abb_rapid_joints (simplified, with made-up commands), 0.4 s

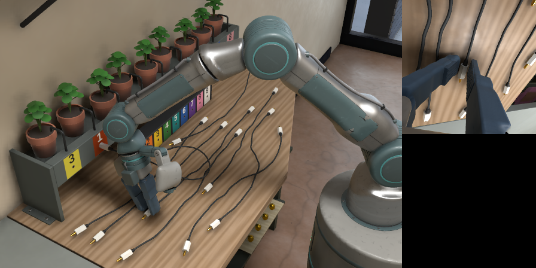R joints -27 44 83 9 68 -65, 525 291 17, -30 2 -96, -95 4 30, 18. Torso joints 60. Base. Camera -8 1009 886, 39 -71 -58, -87 -49 1
MoveAbsJ [-26.8,44.0,83.1,9.1,68.0,-65.2], v10, fine, tool0;
g_MoveTo 18.2;
Set_torso [60.2];
Set_base [0.0,0.0,0.0];

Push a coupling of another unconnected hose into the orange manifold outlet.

MoveAbsJ [-27.0,44.3,83.7,9.3,67.1,-65.2], v20, fine, tool0;
